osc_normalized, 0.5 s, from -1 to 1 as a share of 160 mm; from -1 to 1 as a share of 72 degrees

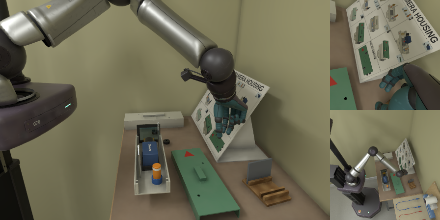R 583 199 150, -2 -5 -100, 47 88 -6, 27, tips 15 26 124, 24 68 125, 7 68 125, -10 40 67, -22 39 60. Base. Camera 532 -444 455, -18 92 -35, 98 19 0

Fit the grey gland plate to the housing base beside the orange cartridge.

[0.414, -0.096, -0.125, -0.019, -0.076, 0.440, 0.45, 0.000, 0.000, 0.000, 0.000, 0.000, 0.000, 0.000, 0.000, 0.000, 0.000, 0.000, 0.000, 0.000, 0.000, 0.000, 0.000, 0.000, 0.000]
